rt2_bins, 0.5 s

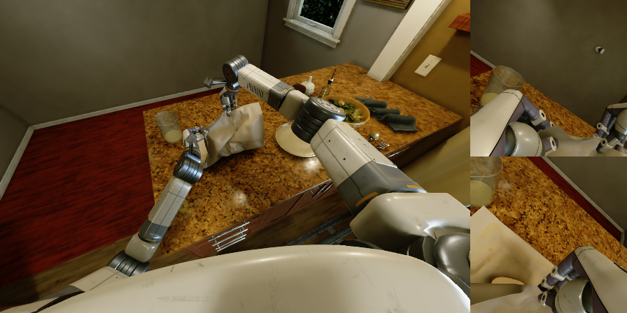R 723 -75 1131, -24 -7 -97, 93 27 -24, 0, tips 15 43 124, 23 51 126, 4 48 127, -13 47 121, -28 49 109. L 615 34 1143, 70 -65 -29, -70 -71 -7, 0, tips 13 -40 125, 20 -50 125, 5 -49 126, -12 -47 122, -28 -90 109. Base. Head -9 53. Camera 123 -13 1595, 59 -9 -80, -16 -99 0

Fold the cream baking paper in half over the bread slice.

0 128 128 128 128 128 128 255 128 128 128 128 128 128 128 128 128 128 128 128 128 128 128 147 147 121 71 148 91 255 128 128 128 128 128 128 128 128 128 128 128 128 128 128 128 128 128 128 128 128
